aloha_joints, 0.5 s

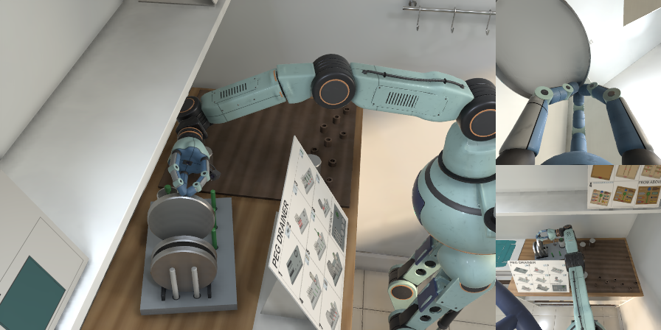R joints -10 65 41 84 88 -132, 636 366 272, -17 98 -10, -37 3 93, 0, tips 0 -8 146, 4 6 144, -7 5 145. Torso joints 310. Base. Camera 335 1303 1148, 13 -76 -64, -99 -16 -2
[-0.173, 1.141, 0.707, 1.458, 1.529, -2.303, 0.00, 0.000, -0.008, 0.146, 0.004, 0.006, 0.144, -0.007, 0.005, 0.145, 0.310, 0.000, 0.000, 0.000]

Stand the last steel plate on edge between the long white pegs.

[-0.172, 1.169, 0.688, 1.461, 1.529, -2.312, 0.01, 0.000, 0.006, 0.137, -0.009, -0.005, 0.134, 0.008, -0.005, 0.134, 0.310, 0.000, 0.000, 0.000]
